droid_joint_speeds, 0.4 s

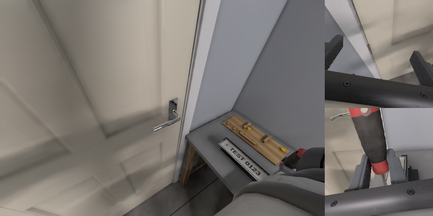R joints -56 3 68 97 -39 86 -103, 93 -457 984, 95 31 -5, 32 -95 2, 27. L joints 97 134 -44 121 -51 79 -29, 221 446 1326, 83 -15 -54, -34 -90 -28, 110. Torso joints 485. Base. Head -26 41. Camera 115 -36 1366, 68 -33 -66, -44 -90 0

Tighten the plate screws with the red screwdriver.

[0.05, -0.50, 0.06, 0.39, -0.07, -0.54, 0.05, 1.00, 0.00, 0.00, 0.00, 0.00, 0.00, 0.00, 0.00, 0.00, 0.000, 0.000, 0.000, 0.000, 0.00, 0.00]
